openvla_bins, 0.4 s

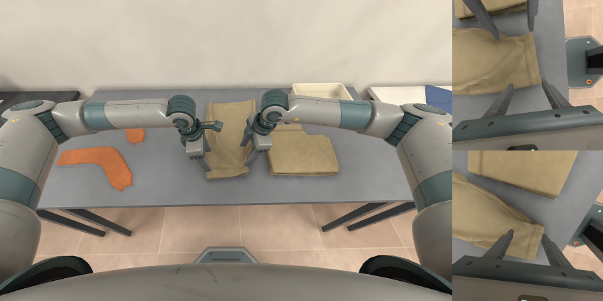R 78 12 695, -20 50 84, 15 86 -48, 78. L -71 32 681, 17 51 84, 7 85 -53, 76. Base. Head 0 54. Camera 1473, 0 -58 -82

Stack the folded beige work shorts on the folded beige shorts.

128 129 128 128 128 129 155 128 128 128 128 127 127 152 128 128 128 128 128
